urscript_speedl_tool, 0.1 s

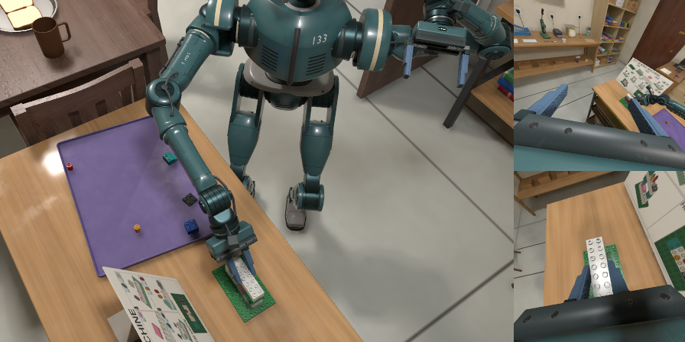R 40 1176 500, 37 76 -54, -83 1 -55, 30. L 444 798 821, -16 36 -92, -99 -2 16, 110. Base. Camera 1264, 5 82 57, 100 -6 0

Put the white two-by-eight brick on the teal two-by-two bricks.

speedl(in_tool([-0.006, 0.000, 0.009, 0.00, -0.02, 0.00]), a=5) # right
rq_move(255) # right
speedl(in_tool([0.000, 0.000, 0.000, 0.00, 0.00, 0.00]), a=5) # left
rq_move(0) # left
set_base([0.000, 0.000, 0.00])
